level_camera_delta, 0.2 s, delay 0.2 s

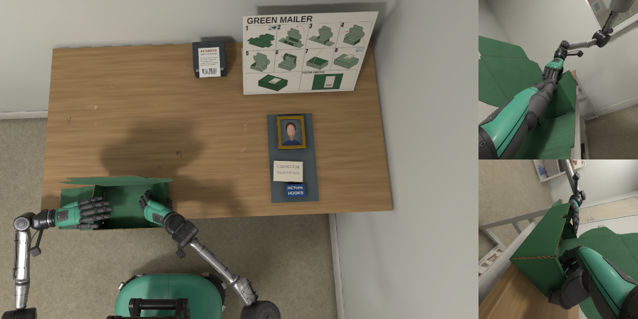R -274 1086 54, -8 79 61, -100 -9 0, 45, tips 15 18 124, 21 79 125, 4 77 125, -13 75 122, -27 77 109. L -491 1124 -10, 63 78 -2, -76 61 -23, 28, tips 50 -105 75, 27 -144 97, 4 -153 102, -17 -145 98, -40 -123 85. Base. Camera 1928, 0 98 18, 100 0 0

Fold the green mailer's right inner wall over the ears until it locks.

R508512506507500485482t501512499i500491500m500494499r500497500l500497500 L501510501495500501501t501501502m500500500r500500500l497502501 B500500500
